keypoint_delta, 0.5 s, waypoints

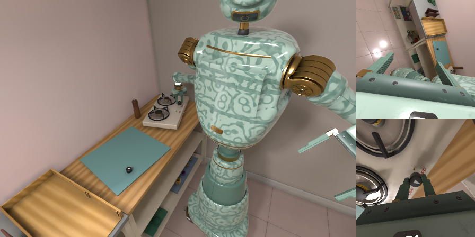R -31 745 1263, -1 100 0, 89 0 46, 32. L 323 378 281, -74 67 -1, -39 -41 82, 110. Base. Camera 842, -3 58 81, 100 6 0

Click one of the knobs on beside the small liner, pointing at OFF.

R491515515509500505492500496 L500500500 B500500500
